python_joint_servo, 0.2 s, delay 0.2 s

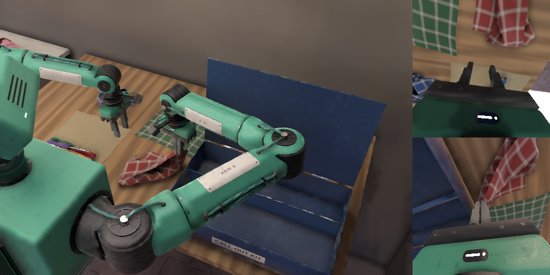R joints 93 34 -97 109 -90 84 -95, 532 -105 120, 0 1 -100, 17 99 1, 2. L joints 95 38 -101 109 92 -78 -19, 540 126 110, 0 -6 -100, -100 0 0, 39. Torso joints 595. Base. Camera -251 -568 1041, 65 30 -69, 43 -90 1
right.servo_j([1.620, 0.592, -1.691, 1.907, -1.569, 1.462, -1.658])
right.gripper.move(0.002)
left.servo_j([1.651, 0.658, -1.755, 1.906, 1.603, -1.359, -0.329])
left.gripper.move(0.039)
torso.move(0.595)
base.move(0.000, 0.000, 0.000)

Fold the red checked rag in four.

right.servo_j([1.617, 0.592, -1.693, 1.907, -1.573, 1.459, -1.658])
right.gripper.move(0.000)
left.servo_j([1.578, 0.543, -1.747, 1.804, 1.579, -1.256, -0.314])
torso.move(0.598)
